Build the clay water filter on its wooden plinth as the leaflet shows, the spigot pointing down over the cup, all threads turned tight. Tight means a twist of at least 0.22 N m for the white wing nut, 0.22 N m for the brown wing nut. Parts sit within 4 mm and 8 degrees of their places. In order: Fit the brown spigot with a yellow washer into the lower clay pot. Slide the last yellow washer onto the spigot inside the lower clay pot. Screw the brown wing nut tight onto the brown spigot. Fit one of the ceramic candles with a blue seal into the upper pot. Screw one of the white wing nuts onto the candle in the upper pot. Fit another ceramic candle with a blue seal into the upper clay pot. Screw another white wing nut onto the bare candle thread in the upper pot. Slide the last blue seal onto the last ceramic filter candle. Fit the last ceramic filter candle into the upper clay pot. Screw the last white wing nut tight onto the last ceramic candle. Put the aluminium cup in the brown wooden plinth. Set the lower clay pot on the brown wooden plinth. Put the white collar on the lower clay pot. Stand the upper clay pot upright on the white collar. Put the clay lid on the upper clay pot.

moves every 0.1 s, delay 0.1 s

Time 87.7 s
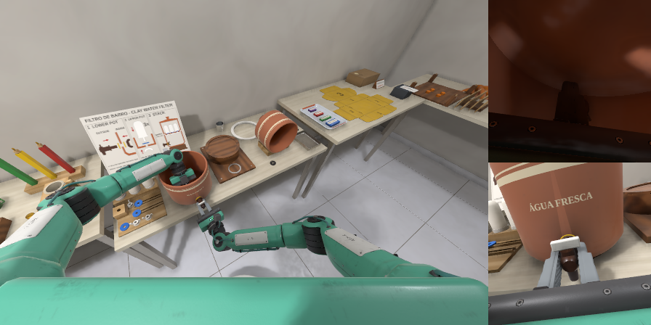C548 R448679346442501582582503558021e563637294 L435681357533583454582500558000e381605301 E500548

L526487518
L527493512
L521498501
L514500491
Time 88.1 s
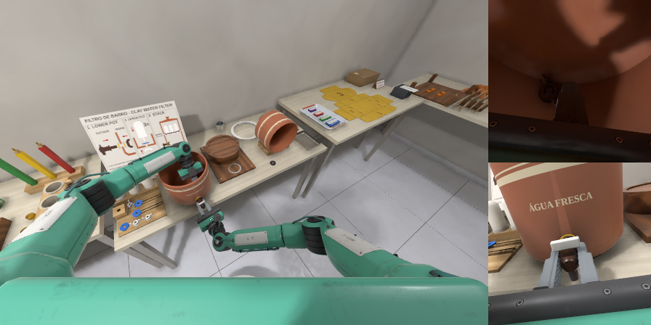C548 R448679346442501581581503558021e563637294 L444677363532583454582500557000e389604308 E500548

L502495487
L493489489
L486490489
L483495487
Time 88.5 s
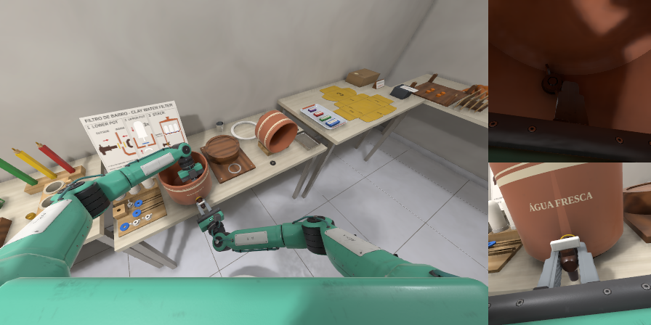C548 R448679346442501582582503558021e563637294 L446675360532583454582500557000e386604306 E500548

L481500485e484496490
L481504486
L484508488
L485512489
